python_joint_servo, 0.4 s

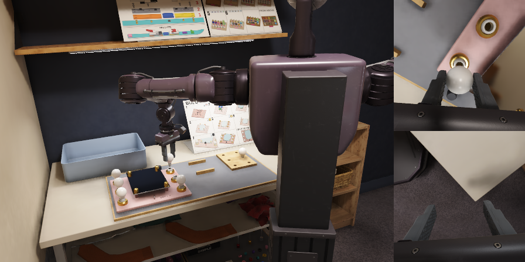R joints 102 46 -117 105 -70 4 66, 462 -218 922, 0 0 -100, 99 -14 0, 69. L joints 80 89 -98 99 -72 -3 158, 367 492 883, 0 0 -100, -85 52 0, 38. Torso joints 762. Base. Camera -868 169 1459, 93 14 -34, 14 -99 -4
right.servo_j([1.782, 0.804, -2.037, 1.828, -1.229, 0.063, 1.144])
right.gripper.move(0.069)
left.servo_j([1.404, 1.557, -1.715, 1.734, -1.260, -0.054, 2.764])
left.gripper.move(0.038)
torso.move(0.762)
base.move(0.000, 0.000, 0.000)

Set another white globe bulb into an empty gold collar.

left.servo_j([1.364, 1.538, -1.737, 1.710, -1.199, -0.059, 2.740])
left.gripper.move(0.036)
